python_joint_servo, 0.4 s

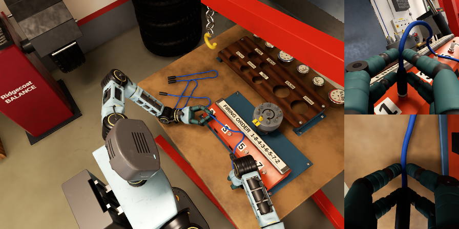R joints 63 46 -78 120 71 -91 86, 380 -125 41, 0 3 -100, 97 -24 0, 1, tips 19 -6 131, 19 12 131, -19 7 129, -19 -2 126. L joints 66 70 -120 109 -114 -61 -121, 452 172 124, 65 -70 28, -59 -71 -38, 2, tips 18 8 132, 19 -11 132, -19 -12 131, -19 13 131. Torso joints 658. Base. Camera 81 -326 1215, 19 48 -86, 83 -55 -12
right.servo_j([1.107, 0.802, -1.364, 2.102, 1.235, -1.584, 1.498])
right.gripper.move(0.001)
right.move_thumb(0.019, -0.006, 0.131)
right.move_index(0.019, 0.012, 0.131)
right.move_middle(-0.019, 0.007, 0.129)
right.move_ring(-0.019, -0.002, 0.126)
left.servo_j([1.156, 1.217, -2.101, 1.908, -1.982, -1.065, -2.107])
left.gripper.move(0.002)
left.move_thumb(0.018, 0.008, 0.132)
left.move_index(0.019, -0.011, 0.132)
left.move_middle(-0.019, -0.012, 0.131)
left.move_ring(-0.019, 0.013, 0.131)
torso.move(0.658)
base.move(0.000, 0.000, 0.000)

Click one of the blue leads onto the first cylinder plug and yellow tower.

right.servo_j([1.077, 0.781, -1.403, 2.069, 1.186, -1.567, 1.471])
right.gripper.move(0.000)
right.move_thumb(0.019, 0.019, 0.113)
right.move_index(0.019, -0.025, 0.103)
right.move_middle(-0.019, -0.022, 0.107)
right.move_ring(-0.019, 0.021, 0.108)
left.servo_j([1.156, 1.208, -2.099, 1.896, -1.977, -1.063, -2.103])
left.gripper.move(0.000)
left.move_thumb(0.019, -0.027, 0.105)
left.move_index(0.019, 0.037, 0.087)
left.move_middle(-0.019, 0.034, 0.090)
left.move_ring(-0.019, -0.032, 0.092)
